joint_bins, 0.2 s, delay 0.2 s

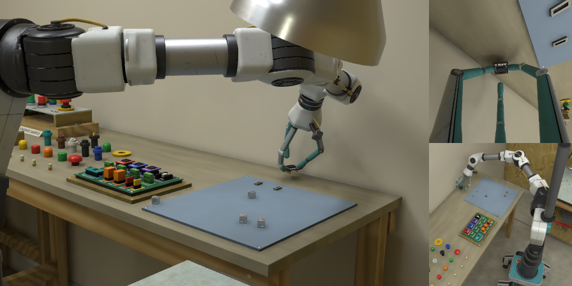R joints 103 58 -117 63 -54 53 69, 737 -383 34, 37 33 -87, -26 93 25, 42, tips 0 -23 199, 24 12 200, -27 15 199. Torso joints 280. Base. Camera -681 -868 418, 87 44 -22, 45 -89 2

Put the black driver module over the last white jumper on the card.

128 128 128 128 128 128 128 39 128 128 128 128 128 128 128 128 128 128 128 128 128
